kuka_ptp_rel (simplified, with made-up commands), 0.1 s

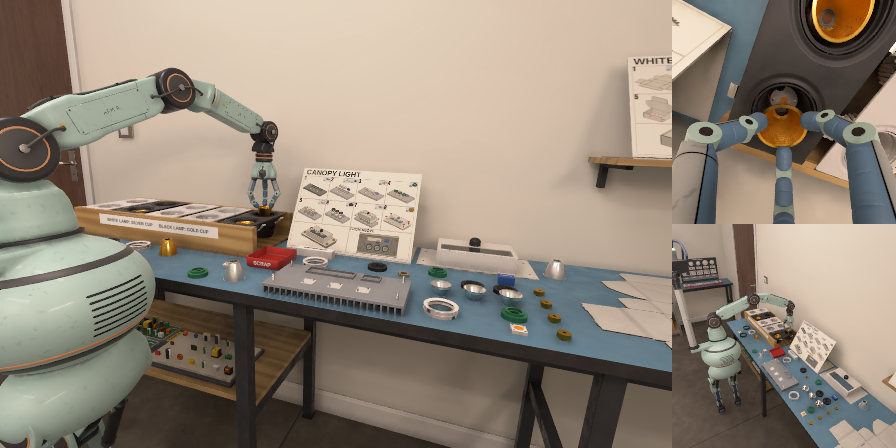R joints 105 62 51 9 70 -104, -197 -655 935, 1 1 -100, 100 -8 1, 39, tips 0 -27 146, 24 14 146, -24 14 146. Torso joints 273. Base. Camera -811 461 1150, 29 -93 -22, -95 -30 3

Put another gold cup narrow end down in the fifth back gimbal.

PTP_REL {A1 -0.03, A2 0.02, A3 0.31, A4 0.02, A5 -0.33, A6 -0.02}
GRIP(24.3)
